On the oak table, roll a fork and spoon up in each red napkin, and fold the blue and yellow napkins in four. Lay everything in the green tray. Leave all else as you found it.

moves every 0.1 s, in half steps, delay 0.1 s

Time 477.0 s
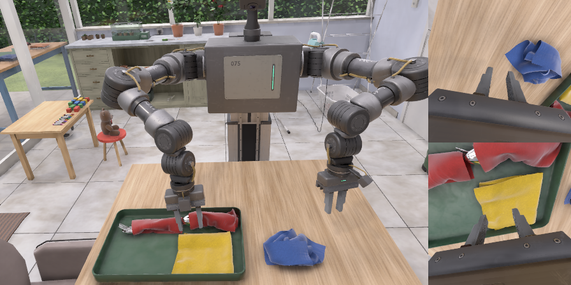C528 R473664426511598485599490509050e425567468 L580658430499599490404496472028e633566460

R515458534476480481496 L490530488506492501500
R516462531475480479500 L488530489506492501500
R514464533475480479500 L488530492506492501500
R514468533475478479500 L490530490508492501500
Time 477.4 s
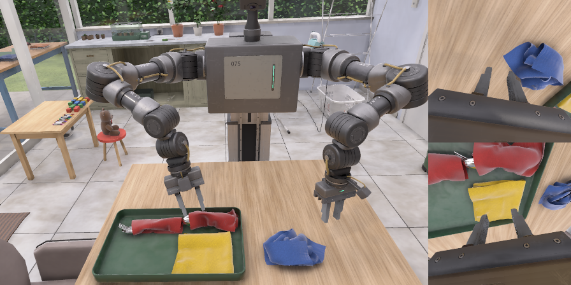C528 R476655432527592472595480525046e410565478 L578664427499600494406497467031e629570458

R516470531476478481496e441514551 L492532491508494501500
R519472529476480481500e447514552 L491532489506494501500
R519474529475480479500 L491532492
R517476530475480479500 L491532492
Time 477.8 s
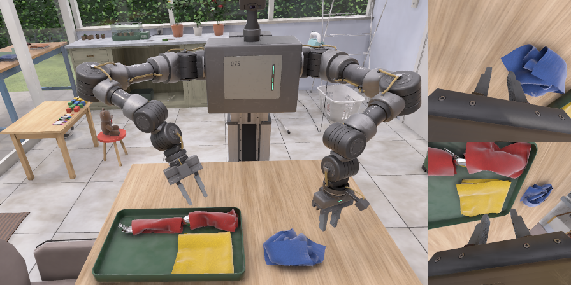C528 R479649438543582462587474542042e398567487 L577671425498600499407498462031e624575457

R516474528473478480496 L491528489
R516480528473480480500 L492532491
R516482528475480479500 L494532492
R516484528475480479500 L496528493
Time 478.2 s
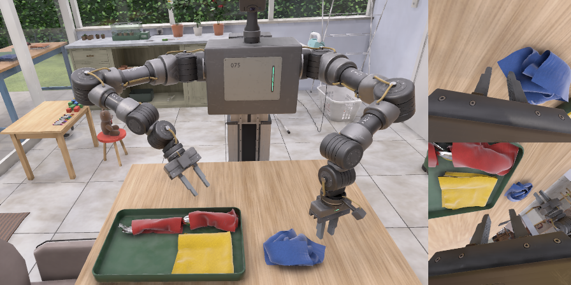C528 R482645444559568456576472558038e389575498 L575677424498600499408498462031e621580456

R515486527473478480500 L495524494
R515488527473478480500 L496518495
R515486527475480479497 L497512497
R515488527475480479500e490526529 L499508498
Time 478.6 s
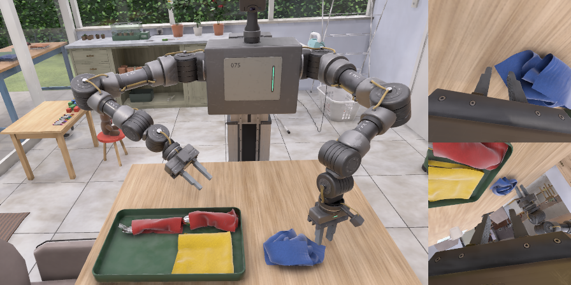C528 R485642449573551455563474573038e383582507 L574681423498600499408498462031e619583455

R516488526473480480500e495526522
R515490524473480480500
R513492525475480482500
R512490524473478480500
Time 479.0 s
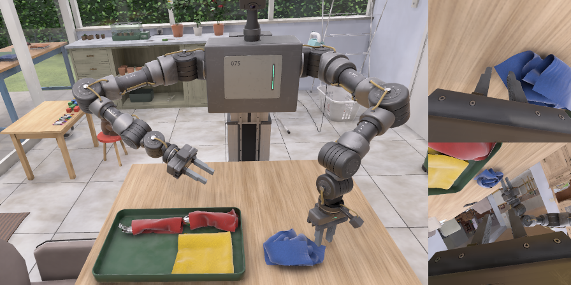C528 R488640455585533459549480585035e381588513 L574682423498600499407498462031e618584455

R513490523473478480500
R515494524475480479500
R513494523476480481500
R512496521478482482500
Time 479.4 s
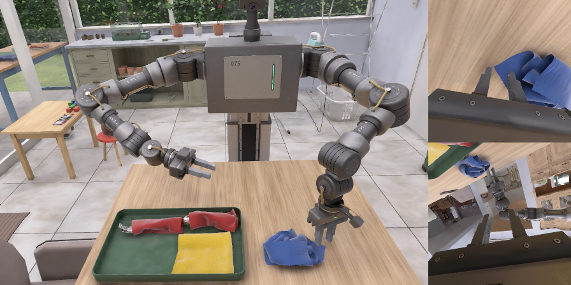C528 R491638459593514467534490593035e381593514 L574682422498600499408498462031e618583455

R510496515480484485497
R509500514485488489500
R506500508491492492500
R504500505493496495500
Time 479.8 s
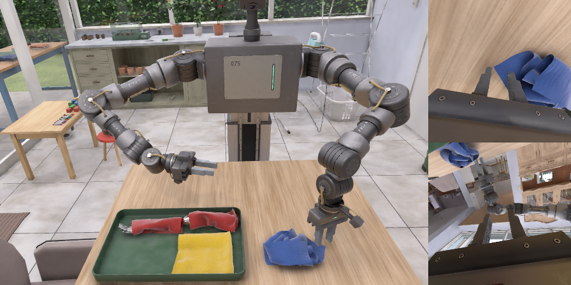C528 R493638462597502476524499597032e383598513 L574682422498600499408498462031e618583455

hold
hold
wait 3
L500510497
L500520497
